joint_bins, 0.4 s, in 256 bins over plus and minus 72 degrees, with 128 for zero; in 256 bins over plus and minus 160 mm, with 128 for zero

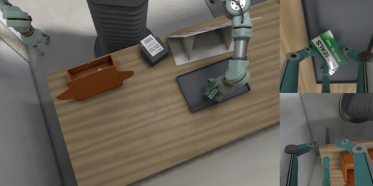R joints 57 66 -52 121 129 -129 17, 395 -358 947, -1 -1 -100, 20 98 -1, 50, tips 0 -33 146, 29 16 146, -29 17 147. L joints 95 58 -121 60 130 -81 75, 518 555 874, 0 0 -100, -58 -81 0, 56, tips 0 44 147, 26 -17 145, -26 -17 145. Torso joints 382. Base. Camera 869 157 1956, -27 0 -96, -9 100 2

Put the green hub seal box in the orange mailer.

128 128 128 128 128 128 128 91 128 128 128 128 128 128 128 128 128 143 134 124 178 113 126 144 73 128 128 128 120 124 127 136 124 127 128 128 128 128
